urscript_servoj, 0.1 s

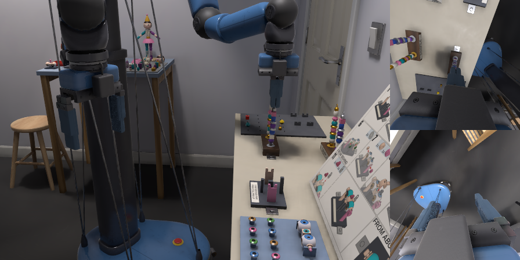R joints 34 2 113 0 -114 -34, 373 -410 168, 0 0 -100, 0 -100 0, 94. L joints -22 20 84 0 -104 -38, 525 39 149, 1 0 -100, -86 -51 -1, 0. Torso joints 842. Base. Camera 887 -777 403, -57 74 -36, 80 61 -1
servoj([0.5864, 0.0262, 1.9675, -0.0001, -1.9937, -0.5864]) # right
rq_move(0) # right
servoj([-0.3799, 0.3550, 1.4671, -0.0030, -1.8164, -0.6576]) # left
rq_move(254) # left
set_torso([0.842])
set_base([0.000, 0.000, 0.0000])

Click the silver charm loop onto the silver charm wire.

servoj([0.5836, 0.0292, 1.9629, -0.0011, -1.9934, -0.5840]) # right
servoj([-0.3787, 0.3529, 1.4426, -0.0022, -1.7928, -0.6586]) # left
rq_move(255) # left
set_base([0.000, 0.000, -0.0001])
